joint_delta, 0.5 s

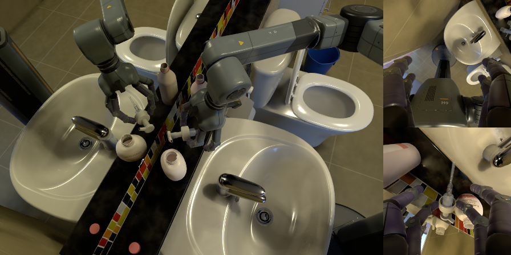R joints -29 65 36 110 -120 85 95, 522 -539 103, 29 -16 -94, 4 99 -16, 104, tips 22 -62 176, 22 62 176, -22 29 179, -22 -29 179. L joints 161 22 -102 105 156 -93 166, 367 -52 523, 0 0 -100, 0 -100 0, 151, tips 22 88 176, 22 -88 176, -22 -88 176, -22 88 176. Torso joints 812. Camera 647 -156 856, -14 -46 -88, -93 37 -4

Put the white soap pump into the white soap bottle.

R450326654673419433469499t500500500i500500500m500490498r500511498 L500499500500499500500500
